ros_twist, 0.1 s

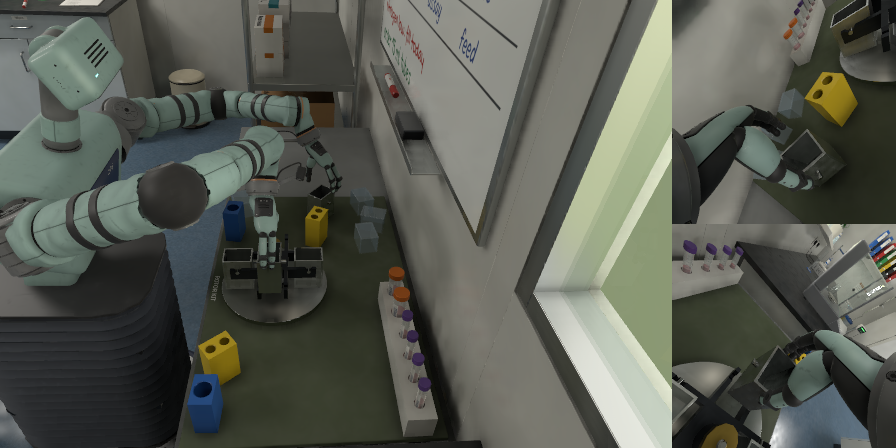R 485 -137 190, -1 0 -100, 0 -100 0, 59, tips 13 5 105, 18 76 106, 3 77 105. L 603 217 124, 0 0 -100, -78 62 0, 72, tips 13 3 104, 18 -82 105, 3 -81 105. Base. Camera 549 -839 801, 7 79 -61, 100 -6 4

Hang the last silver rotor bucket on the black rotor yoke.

right_twist: {linear: {x: -0.001, y: 0.007, z: -0.016}, angular: {x: 0.00, y: 0.00, z: 0.00}}
right_gripper: {position: 0.044}
right_thumb: {thumb_x: 0.000, thumb_y: 0.000, thumb_z: 0.000}
right_index: {index_x: 0.000, index_y: 0.000, index_z: 0.000}
right_middle: {middle_x: 0.000, middle_y: 0.000, middle_z: 0.000}
left_twist: {linear: {x: -0.009, y: 0.007, z: -0.087}, angular: {x: 0.00, y: 0.00, z: 0.00}}
left_gripper: {position: 0.064}
left_thumb: {thumb_x: -0.002, thumb_y: -0.060, thumb_z: 0.000}
left_index: {index_x: 0.000, index_y: 0.062, index_z: 0.000}
left_middle: {middle_x: 0.000, middle_y: 0.050, middle_z: 0.000}
cmd_vel: {linear: {x: 0.000, y: 0.000}, angular: {z: 0.00}}
